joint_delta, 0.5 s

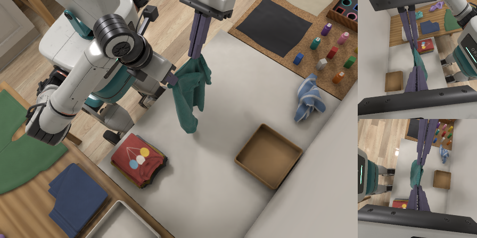R joints 135 21 -81 66 -55 108 -23, 428 -67 401, 16 28 -95, 98 -14 12, 3. L joints 125 22 -72 63 -52 101 -38, 441 31 402, 3 -55 -84, -98 14 -13, 3. Torso joints 219. Base. Camera 692 -330 1065, -26 25 -93, 85 52 -10

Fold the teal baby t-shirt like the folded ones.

R550580425531546515431497 L510437498495497445553497 B500500500
